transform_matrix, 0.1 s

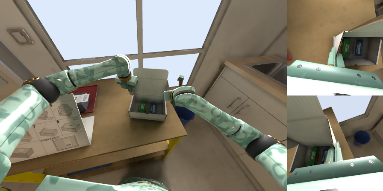R 565 -95 967, 73 13 -67, 18 -98 1, 2. L 576 143 968, 25 -6 -97, -22 -98 0, 2. Base. Camera 141 9 1386, 68 8 -73, 11 -99 0
right matrix: 0.662 0.183 0.727 0.565 0.127 -0.983 0.132 -0.095 0.739 0.005 -0.674 0.967; gripper: 0.002
left matrix: 0.942 -0.221 0.252 0.576 -0.214 -0.975 -0.057 0.143 0.259 0.000 -0.966 0.968; gripper: 0.002
base: 0.000 0.000 0.000

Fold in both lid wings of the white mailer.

right matrix: 0.669 -0.130 0.732 0.565 -0.084 -0.991 -0.100 -0.074 0.739 0.005 -0.674 0.965; gripper: 0.000
left matrix: 0.965 0.082 0.249 0.575 0.080 -0.997 0.019 0.125 0.250 0.002 -0.968 0.968; gripper: 0.000
